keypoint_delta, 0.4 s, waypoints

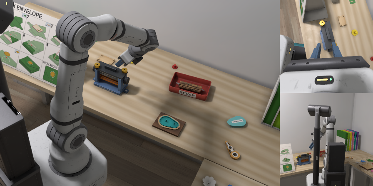R -17 1011 1200, -43 82 39, 59 -7 80, 35. Base. Camera 1205, 4 70 71, 100 -6 0

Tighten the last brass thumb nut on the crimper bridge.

R548501469480478518488485511 B500500500
